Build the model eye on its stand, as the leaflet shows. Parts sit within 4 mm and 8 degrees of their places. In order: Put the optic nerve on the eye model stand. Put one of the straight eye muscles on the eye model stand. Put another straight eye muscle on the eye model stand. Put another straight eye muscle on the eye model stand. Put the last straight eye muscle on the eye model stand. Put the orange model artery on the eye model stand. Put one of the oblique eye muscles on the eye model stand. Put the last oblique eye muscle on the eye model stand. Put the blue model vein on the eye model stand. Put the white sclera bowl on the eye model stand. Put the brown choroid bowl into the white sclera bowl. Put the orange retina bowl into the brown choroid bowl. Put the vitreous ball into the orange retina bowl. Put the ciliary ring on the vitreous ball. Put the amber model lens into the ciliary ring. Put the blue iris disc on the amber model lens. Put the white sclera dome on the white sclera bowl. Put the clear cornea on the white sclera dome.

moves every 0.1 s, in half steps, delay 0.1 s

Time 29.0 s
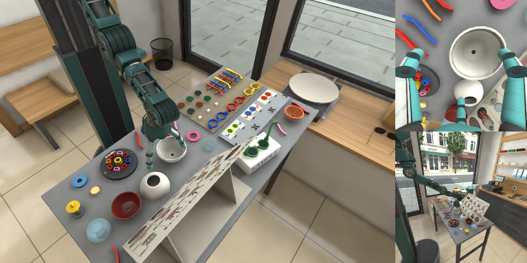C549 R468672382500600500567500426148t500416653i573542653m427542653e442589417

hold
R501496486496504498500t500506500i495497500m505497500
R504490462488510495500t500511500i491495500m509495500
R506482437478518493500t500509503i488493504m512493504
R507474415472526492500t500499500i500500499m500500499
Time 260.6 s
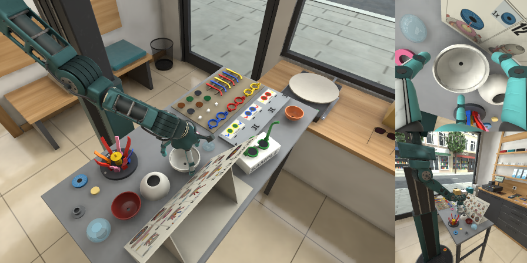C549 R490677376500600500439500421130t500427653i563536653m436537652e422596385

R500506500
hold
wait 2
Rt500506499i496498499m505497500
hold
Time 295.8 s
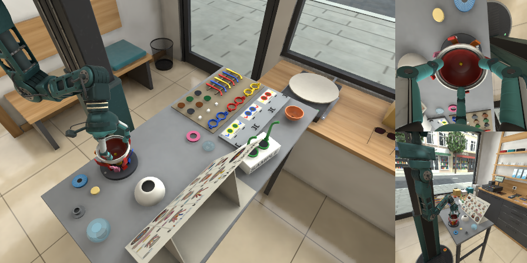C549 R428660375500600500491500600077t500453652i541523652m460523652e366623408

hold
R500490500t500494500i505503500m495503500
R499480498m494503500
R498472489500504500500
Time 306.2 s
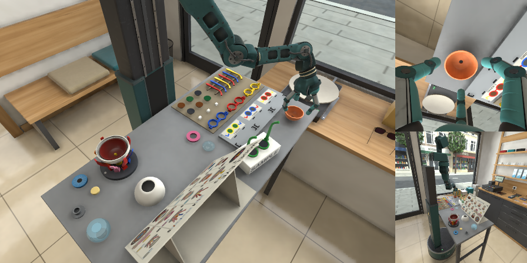C549 R610672442500600500427500568089t500447652i545526652m454526652e532609443

R500506500
R500514500
R500518500
R500518500
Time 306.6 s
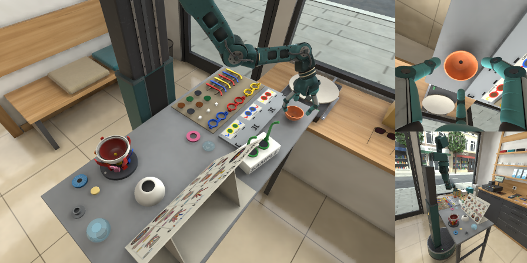C549 R610674442500600500427500568089t500447652i545526652m454526652e532609443

R500516500
R500514500
R500510500
R500506500
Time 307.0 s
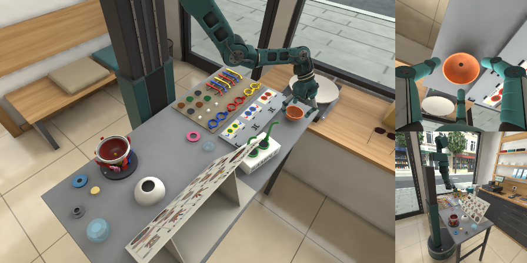C549 R610678442500600500427500568089t500447652i545526652m454526652e533609443

R500504500
R500502500
hold
hold
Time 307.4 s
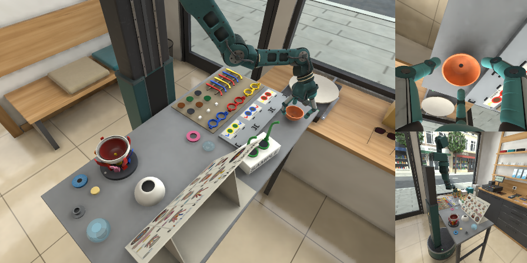C549 R610678443500600500427500568089t500447652i545526652m454526652e533608443

Rt500503500i498499500m503498500
Rt500505500i496497500m505497500
Rt500505500
Rt500505500i496497500m504498500
Rt500505500i496498500m504498500
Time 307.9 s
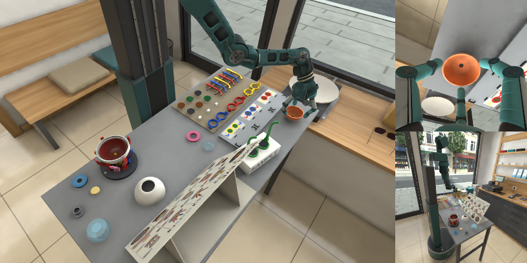C549 R610678442500600500427500568078t500453652i541524652m459524652e533608443

Rt500505500i496498500m504498500
Rt500505500i496498500m504498500
Rt500505500i496498500m504498500
Rt500499500i499500500m504498500
